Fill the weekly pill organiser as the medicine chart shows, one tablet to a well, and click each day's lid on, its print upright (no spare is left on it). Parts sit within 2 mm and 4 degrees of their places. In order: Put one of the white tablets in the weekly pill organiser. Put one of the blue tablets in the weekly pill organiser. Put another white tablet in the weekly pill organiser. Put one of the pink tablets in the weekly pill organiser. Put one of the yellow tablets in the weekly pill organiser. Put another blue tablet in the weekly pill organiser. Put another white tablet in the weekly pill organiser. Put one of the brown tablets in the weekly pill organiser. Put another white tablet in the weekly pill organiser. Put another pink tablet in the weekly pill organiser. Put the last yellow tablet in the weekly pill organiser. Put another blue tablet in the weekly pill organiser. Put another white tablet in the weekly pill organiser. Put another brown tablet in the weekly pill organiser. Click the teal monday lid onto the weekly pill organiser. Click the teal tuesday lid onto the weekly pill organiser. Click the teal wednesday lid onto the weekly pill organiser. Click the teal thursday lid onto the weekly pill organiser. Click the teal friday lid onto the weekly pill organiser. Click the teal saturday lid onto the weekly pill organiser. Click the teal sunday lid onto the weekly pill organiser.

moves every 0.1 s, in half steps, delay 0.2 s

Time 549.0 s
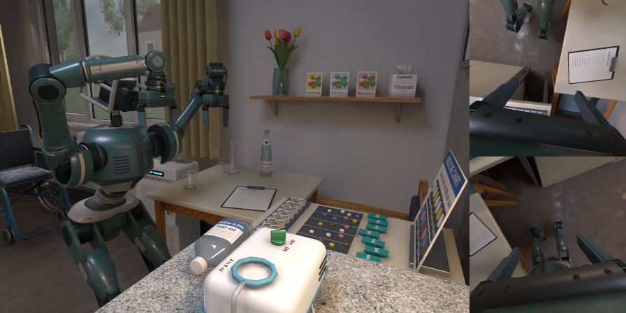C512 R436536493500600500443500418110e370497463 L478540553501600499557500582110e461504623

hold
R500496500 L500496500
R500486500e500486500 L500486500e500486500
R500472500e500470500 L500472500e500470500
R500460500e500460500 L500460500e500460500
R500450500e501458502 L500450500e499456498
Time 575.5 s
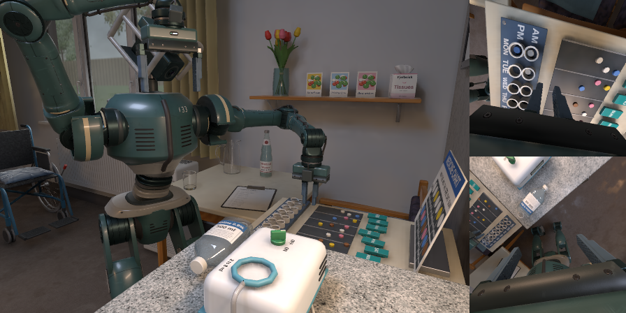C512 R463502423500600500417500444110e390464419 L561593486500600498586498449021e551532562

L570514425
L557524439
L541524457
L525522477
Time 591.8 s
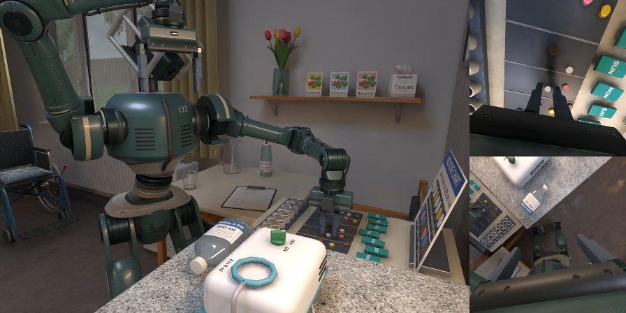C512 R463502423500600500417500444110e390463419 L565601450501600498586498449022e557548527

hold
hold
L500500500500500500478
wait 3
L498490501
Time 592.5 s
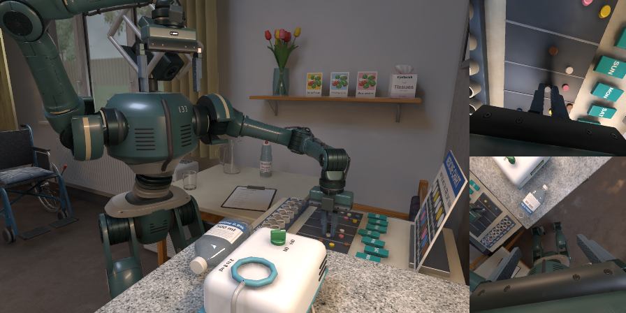C512 R463502423500600500417500444110e390463419 L565601450501600498586498449012e557548527

L499470503
L491458510
L479462526
L464476543
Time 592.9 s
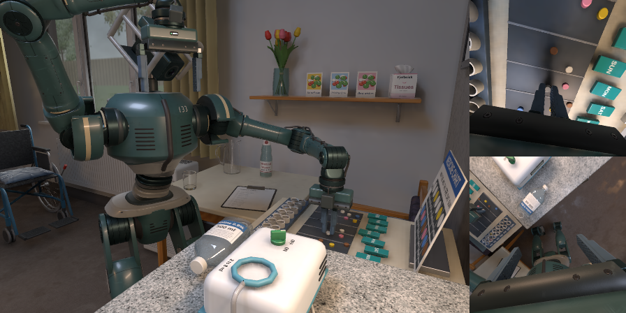C512 R463502423500600500417500444110e390463419 L564597451501600498586498449012e558547528

L453490559
L447496565
L446498568
L445502566
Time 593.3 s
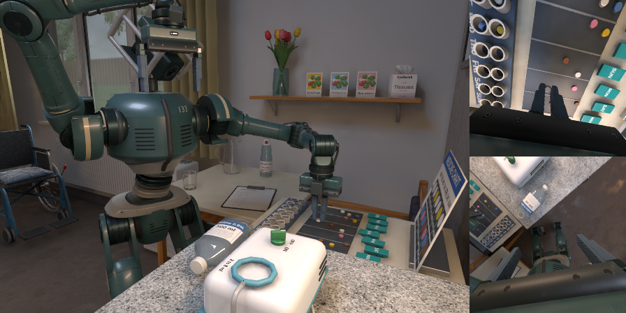C512 R463502423500600500417500443110e390463419 L556593461501600498586498449012e557544540

L448506563
L457510553
L471510538
L483512522
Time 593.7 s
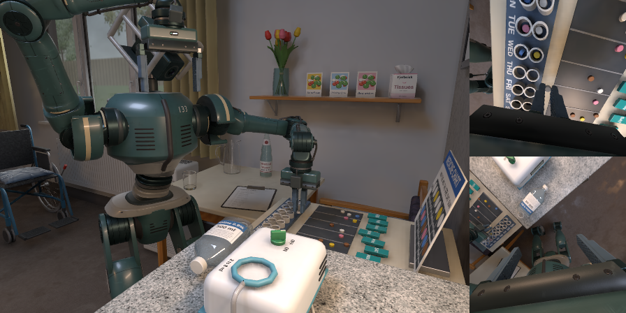C512 R463502423500600500417500444110e390463419 L546593474501600498586498449012e555540550

L493514509
L498512501
hold
hold
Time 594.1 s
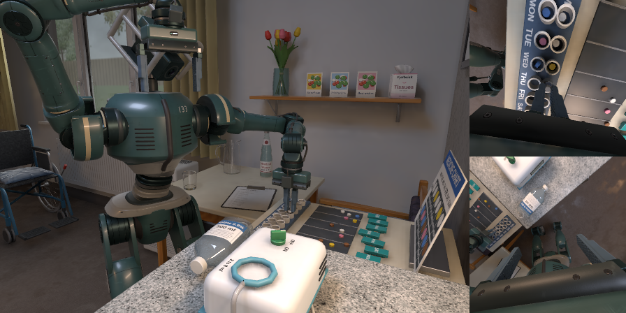C512 R463502423500600500417500444110e390463419 L542596480501600498586499449012e553538555

hold
hold
hold
L500500500500500500510
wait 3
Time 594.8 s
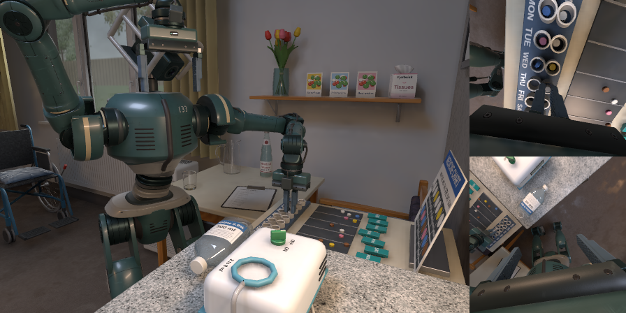C512 R463502423500600500417500444110e390463419 L542597479501600498586499449013e553538555

L502496499
L504486498
L517482493
L539484484
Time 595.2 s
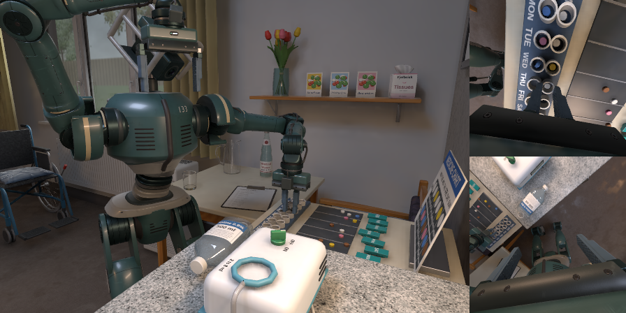C512 R463502423500600500417500444110e390463419 L542596479501600498586499449022e554538555

L563492474
L583498465e510508472
L592506461e511510465
L592514461
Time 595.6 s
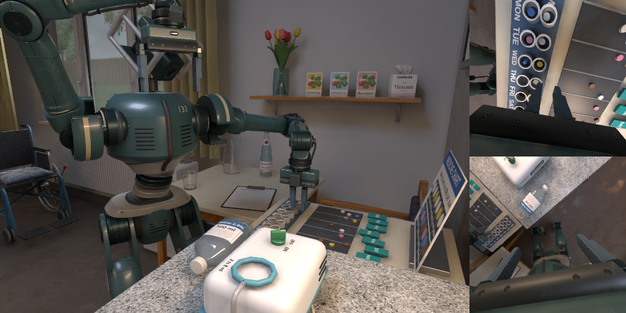C512 R463502423500600500417500444110e390463419 L549593476501600498586499449022e554539552

L576522470
L552524480
L530522489
L511522495
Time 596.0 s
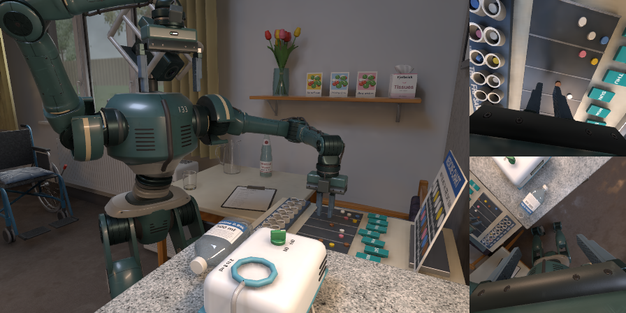C512 R463502423500600500417500443110e390463419 L569596468500600498586499449022e557542542

L502520499
L500514500
L500506500
hold
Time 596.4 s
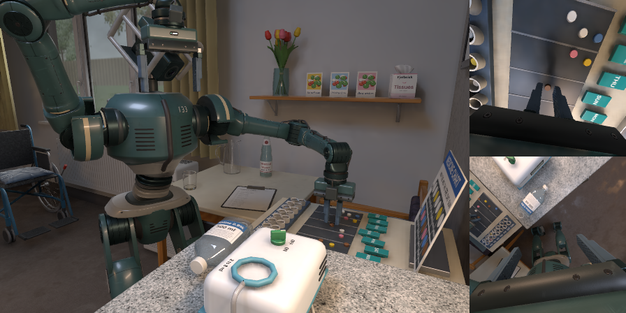C512 R463502423500600500417500443110e390463419 L572600467500600498586499449022e557543542

hold
L500500500
hold
hold
L500500500500500500478
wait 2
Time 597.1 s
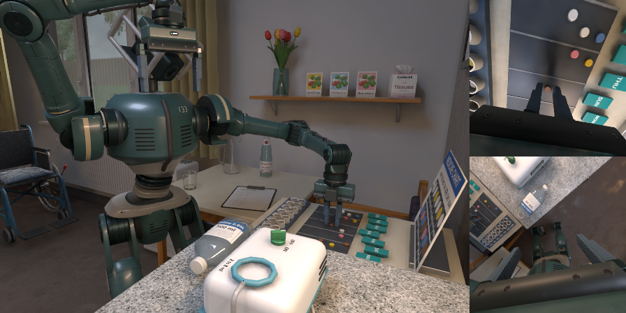C512 R463502423500600500417500444110e390463419 L572601466501600498586498449022e557544542

hold
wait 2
L500490500
L498470501
L485458506
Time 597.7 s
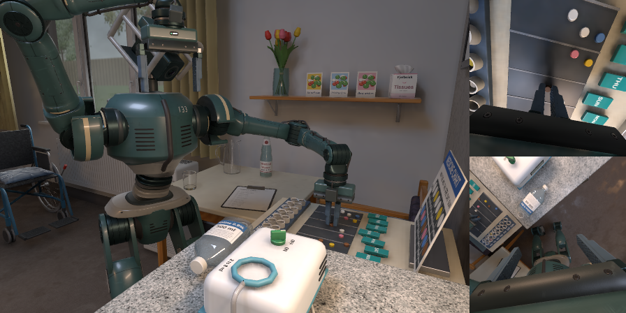C512 R463502423500600500417500444110e390463419 L572601467501600498586499449012e557544542

L465462515
L445476523
L429490532
L418498537
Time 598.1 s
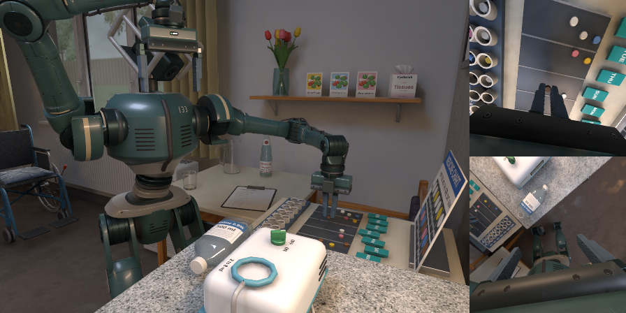C512 R463502423500600500417500444110e390463419 L567593469501600498586498449012e556541546

L414500538
L414502538
L418506537
L433508530
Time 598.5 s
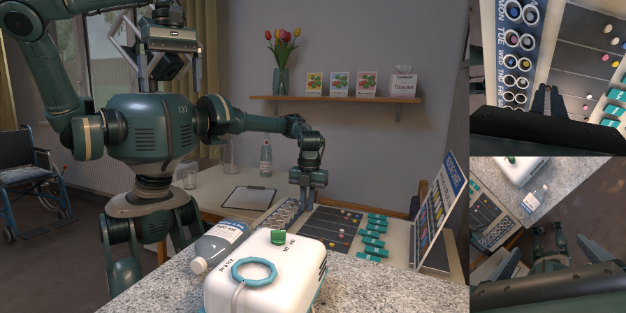C512 R463502423500600500417500444110e390463419 L552593476501600498586498449012e554538552

L454510519
L474512511
L489514505
L498512501
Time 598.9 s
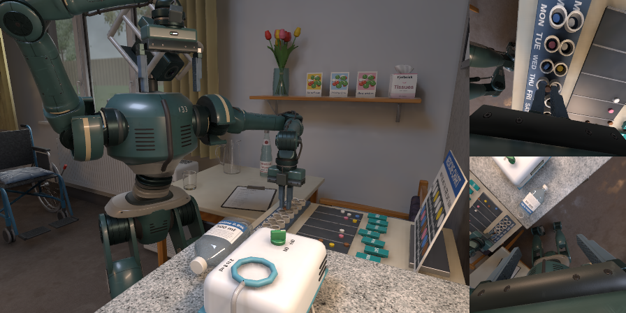C512 R463502423500600500417500444110e390463419 L536595483501600498586498449012e553536557

hold
L500502500
hold
hold
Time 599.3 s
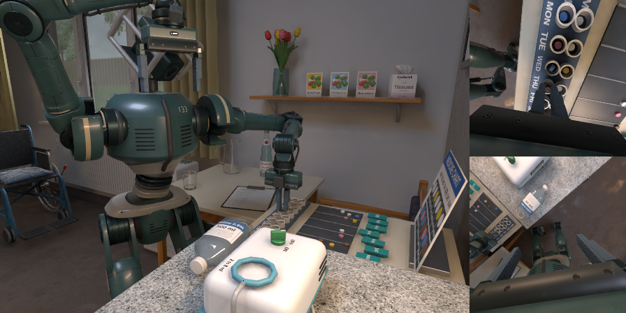C512 R463502423500600500417500443110e390463419 L536597483501600498586499449012e553536557

hold
L500500500500500500510
L500500500500500500509
hold
hold
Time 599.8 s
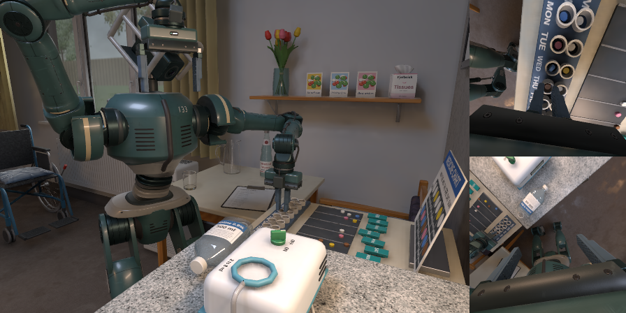C512 R463502423500600500417500444110e390463419 L536597483501600498586499449021e553536557

L502494499
L504486498
L514482492
L531484481
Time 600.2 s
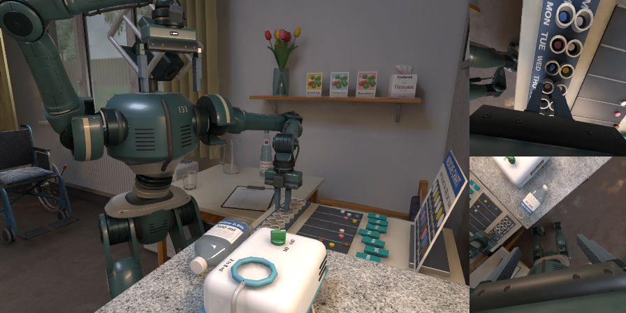C512 R463502423500600500417500444110e390463419 L536595483501600498586499449021e553536557

L550490468
L565496458
L573500452
L577502450e513514453
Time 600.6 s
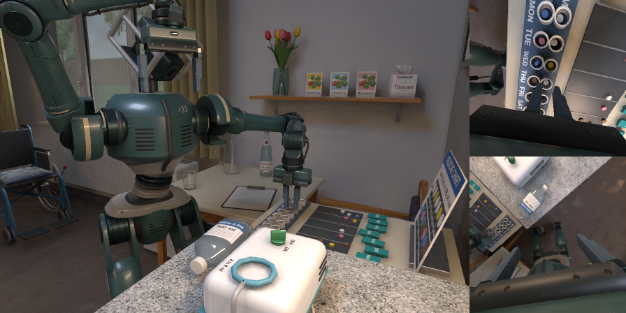C512 R463502423500600500417500444110e390463419 L546593476500600498586499449021e554539552

L578502452
L578500452
L574506454
L574516454
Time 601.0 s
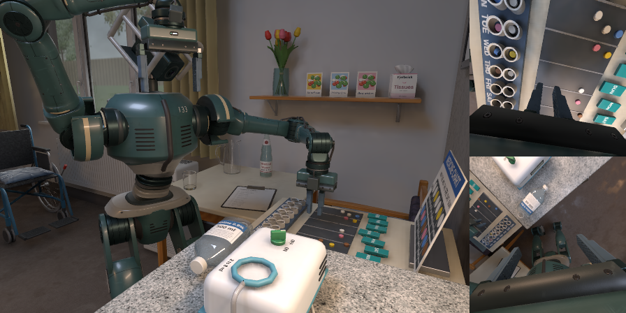C512 R463502423500600500417500444110e390463419 L560593467500600498586499449021e556541545

L562522461
L541524474
L522522486
L508522494
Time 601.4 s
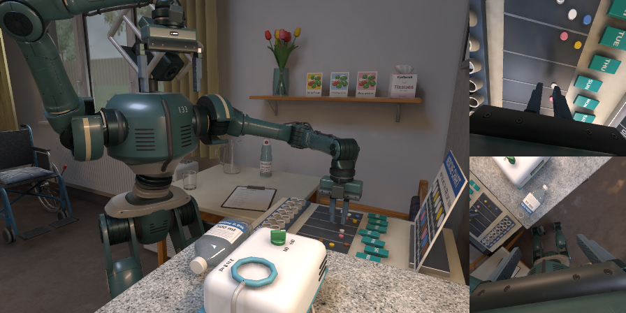C512 R463502423500600500417500444110e390463419 L574596458500600498586499449021e558545533

L504520498
L501514502
L500508500
L500502500
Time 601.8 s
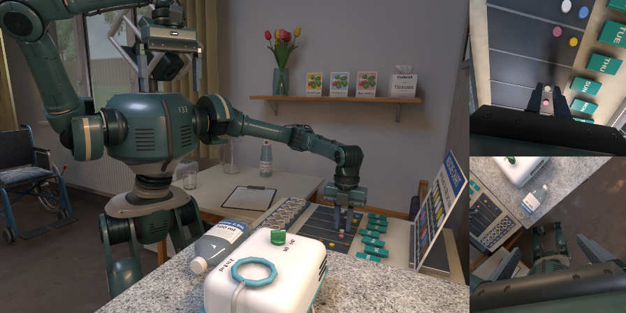C512 R463502423500600500417500444110e390463419 L577600457501600498586499449021e558547531

hold
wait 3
L500500500500500500479
hold
hold
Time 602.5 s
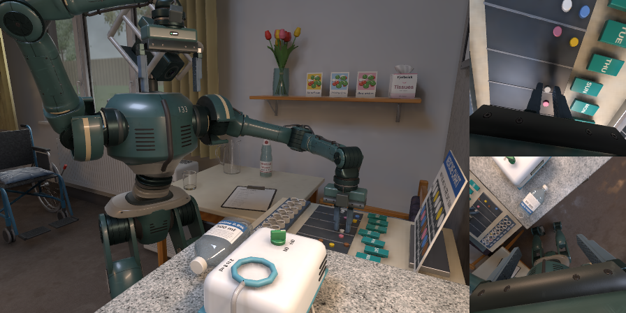C512 R463502423500600500417500444110e390463419 L577601457501600498586498449021e557547531

hold
L498490501
L496470502
L484458504
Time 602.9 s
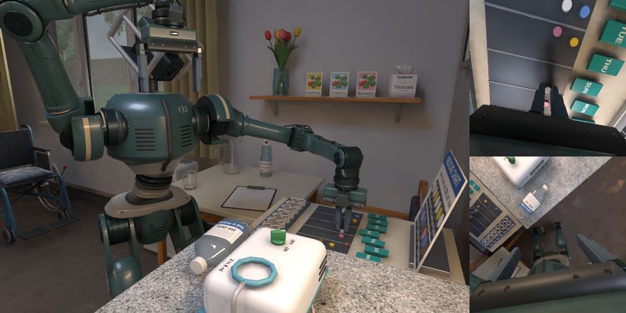C512 R463502423500600500417500444110e390463419 L576601457501600498586499449012e557547531

L463462511
L439476519
L421490529
L409498532
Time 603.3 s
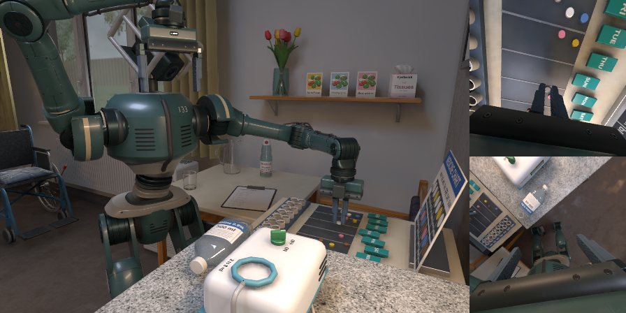C512 R463502423500600500417500444110e390463419 L571593459501600498586498449012e558544535

L405500533
L407502532e496490532
L409506532e497488525
L424508525
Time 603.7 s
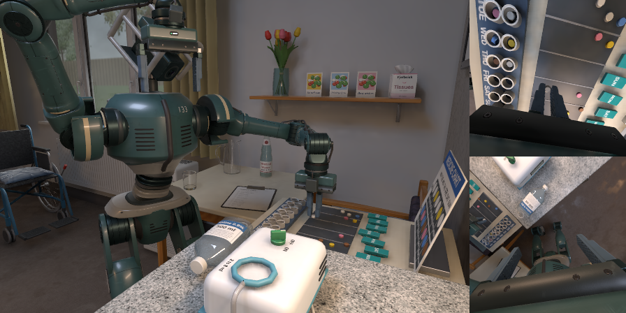C512 R463502423500600500417500444110e390463419 L552593466501600498586498449012e557543543

L447510518
L472512510
L489514505
L498514501498500501500
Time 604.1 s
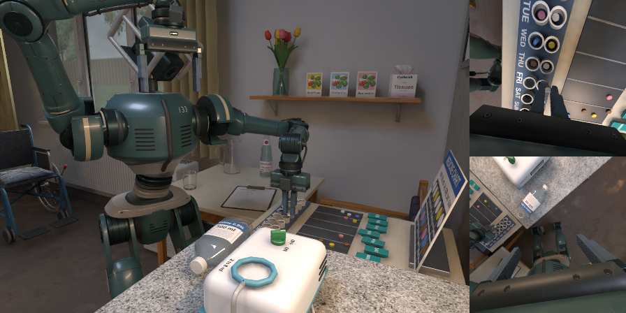C512 R463502423500600500417500444110e390464419 L537595471501600498586498449012e556542545

hold
hold
hold
hold
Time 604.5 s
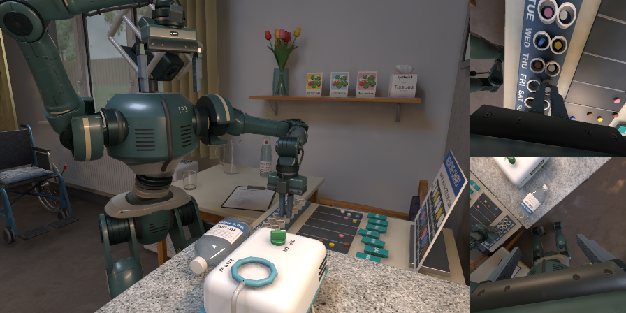C512 R463502423500600500417500444110e390464419 L537597471500600497586498450012e556542545

hold
L500500500500500500510
L500500500500500500509
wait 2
L502494499
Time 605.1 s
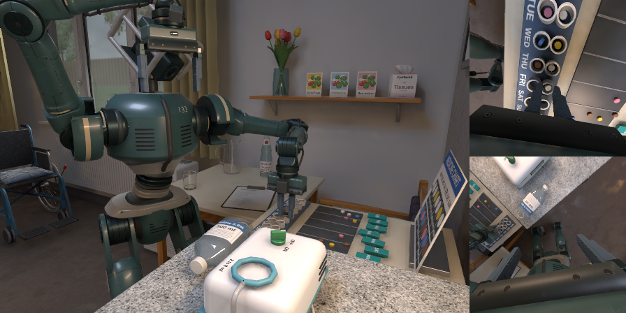C512 R463502423500600500417500444110e390464419 L537597471501600497586498450021e556542545

L504486498
L515482489
L533484480
L555490466
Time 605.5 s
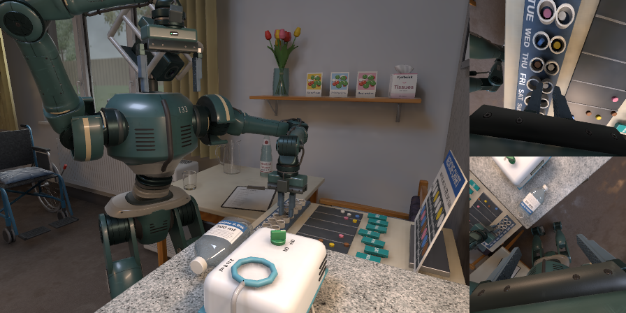C512 R463502423500600500417500444110e390464419 L537595471500600497586498449021e556542545

L575496456
L583500450502500499500
L585502449
L584508447
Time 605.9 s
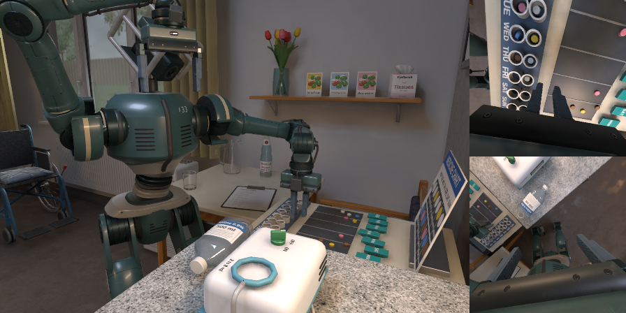C512 R463502423500600500417500444110e390464419 L550593463500600498586499450021e557544538

L581516451
L570522460
L549524473
L526524485
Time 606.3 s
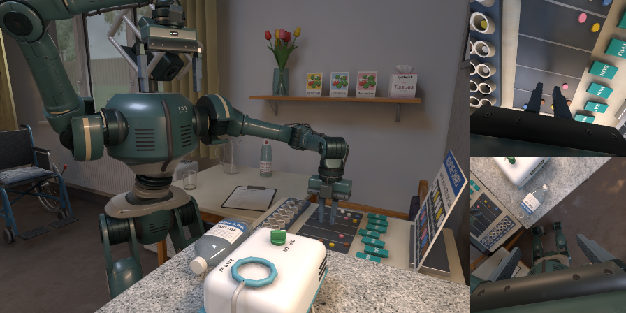C512 R463502423500600500417500444110e390463419 L568595452500600498586499450021e558547526

L510522494
L502520499
L500514500
L500508500
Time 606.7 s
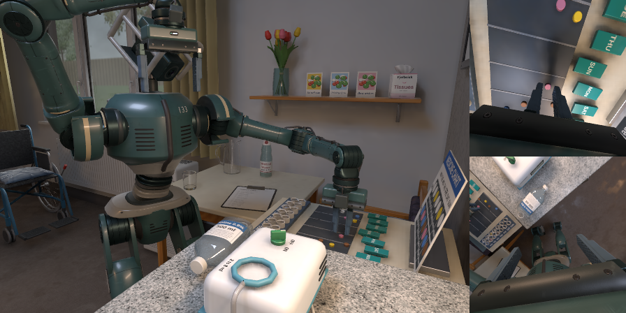C512 R463502423500600500417500443110e390464419 L573599449500600498586499449021e557548524

hold
hold
hold
hold
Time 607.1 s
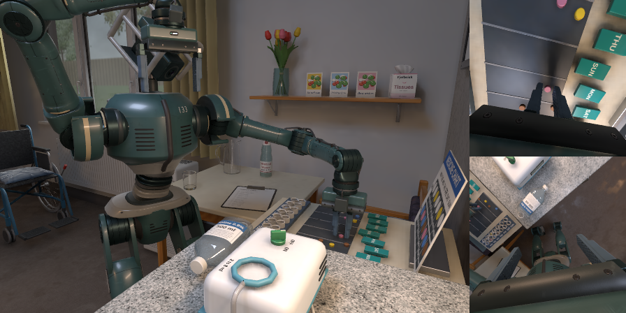C512 R463502423500600500417500444110e390464419 L573601449501600498586498450021e557549524

hold
L500500500500500500479
hold
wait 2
L500488500
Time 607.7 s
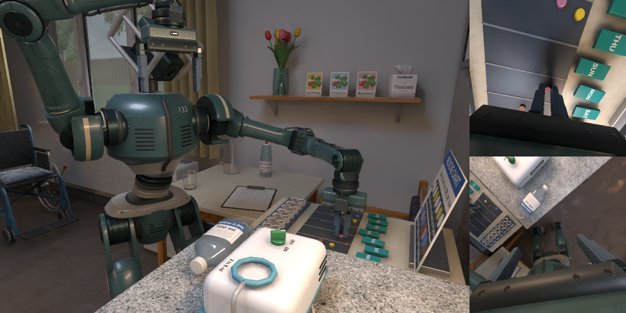C512 R463502423500600500417500444110e390464419 L573601449501600498586498450012e557549524

L498468501
L486460508
L469464519
L450476530
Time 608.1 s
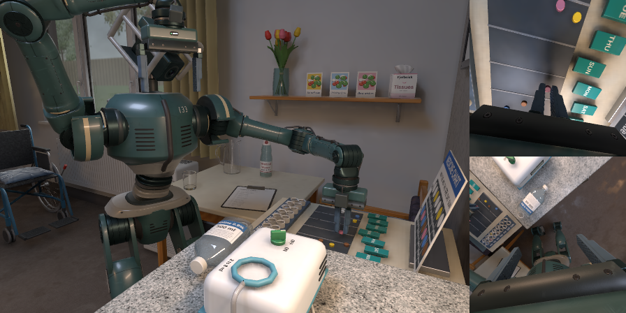C512 R463502423500600500417500444110e390464419 L573597449501600498586498450012e557548524

L432490539e500486548
L422498546
L419500549
L418500547
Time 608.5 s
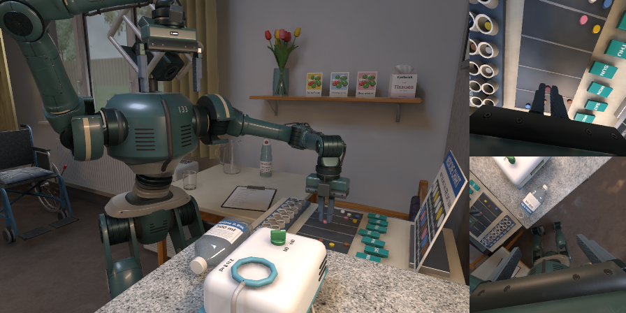C512 R463502423500600500418500443110e390463419 L561593456502600498586498450012e558545531

L420500547
L422502546
L423506545
L436508538
